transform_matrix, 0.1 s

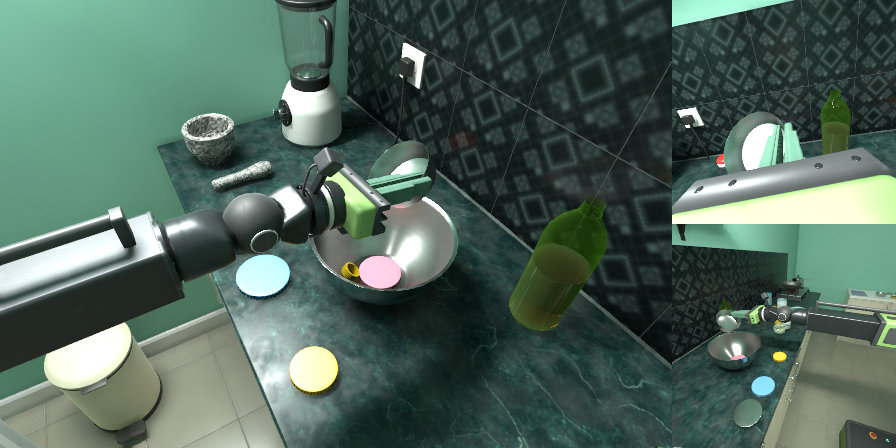R 33 995 262, -2 99 -15, 100 3 6, 6. Camera 399 655 646, -63 35 -69, 48 88 0
matrix: -0.059 0.998 -0.018 0.033 0.149 0.026 0.988 0.995 0.987 0.056 -0.151 0.262; gripper: 0.006

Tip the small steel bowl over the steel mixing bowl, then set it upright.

matrix: -0.001 0.999 0.052 0.104 0.181 -0.050 0.982 0.987 0.983 0.011 -0.181 0.253; gripper: 0.000
